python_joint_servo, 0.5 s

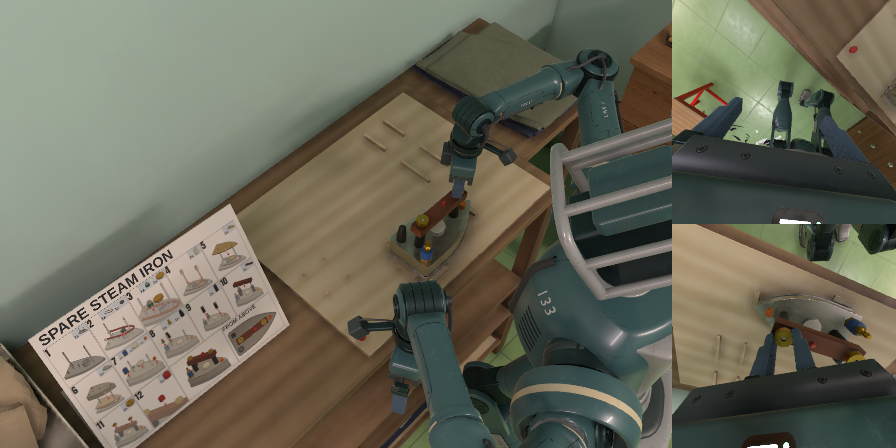R joints 98 83 -90 134 -84 95 -135, 312 -317 153, 0 -1 -100, -10 99 -1, 23. L joints -26 132 53 130 -50 79 -115, 300 186 266, 0 0 -100, 0 -100 0, 110. Torso joints 350. Base. Camera 245 739 1361, 18 -58 -79, -95 -31 0
right.servo_j([1.714, 1.447, -1.575, 2.331, -1.472, 1.664, -2.357])
right.gripper.move(0.023)
left.servo_j([-0.457, 2.305, 0.925, 2.271, -0.874, 1.385, -2.013])
left.gripper.move(0.110)
torso.move(0.350)
base.move(0.000, 0.000, 0.000)

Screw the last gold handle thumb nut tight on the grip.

right.servo_j([1.715, 1.446, -1.580, 2.335, -1.476, 1.662, -1.241])
right.gripper.move(0.013)
left.servo_j([-0.459, 2.304, 0.923, 2.274, -0.877, 1.382, -2.012])
torso.move(0.351)
